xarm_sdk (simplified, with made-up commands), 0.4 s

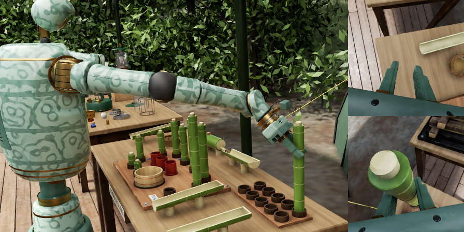R 564 -719 221, 32 -64 -70, -90 -44 -1, 31. L 426 389 288, 30 37 -88, 79 -62 0, 28. Base. Camera -401 -1567 660, 51 83 -23, 84 -54 -8
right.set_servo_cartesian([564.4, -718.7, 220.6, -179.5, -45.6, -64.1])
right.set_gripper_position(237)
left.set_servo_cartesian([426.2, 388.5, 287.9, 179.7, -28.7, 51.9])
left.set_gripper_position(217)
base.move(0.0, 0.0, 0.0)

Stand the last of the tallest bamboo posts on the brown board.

right.set_servo_cartesian([560.8, -685.9, 289.8, -179.7, -45.9, -59.1])
right.set_gripper_position(0)
left.set_servo_cartesian([425.8, 388.7, 288.1, 179.7, -28.7, 51.9])
